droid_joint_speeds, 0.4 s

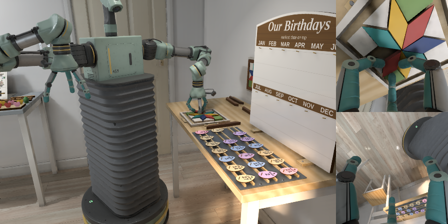R joints 99 80 -70 139 -118 137 101, 276 -353 258, 0 0 -100, 0 100 0, 142, tips 0 -82 147, 71 41 147, -71 41 147. L joints 69 73 -91 133 -139 96 -3, 322 335 29, 0 2 -100, 81 -59 -2, 32, tips 0 24 132, 22 -13 133, -20 -11 133. Torso joints 313. Base. Camera 1196 -684 468, -71 64 -31, 68 73 -4

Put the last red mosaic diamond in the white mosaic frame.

[0.00, 0.00, 0.00, 0.00, 0.00, 0.00, 0.00, 0.00, 0.000, 0.000, 0.000, 0.000, 0.000, 0.000, 0.000, 0.000, 0.000, -0.01, -0.01, 0.00, 0.00, -0.01, -0.01, 0.00, 0.88, 0.000, 0.003, 0.001, 0.005, 0.000, 0.002, -0.005, -0.002, 0.001, 0.000, 0.000, 0.000, 0.000]
